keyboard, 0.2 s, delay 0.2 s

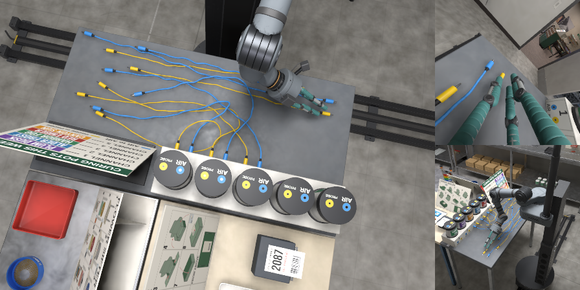R 383 1006 341, 83 50 -25, 47 -87 -16, 24. Base. Camera 1058, 3 98 20, 100 -3 0

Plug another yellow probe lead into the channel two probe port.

-
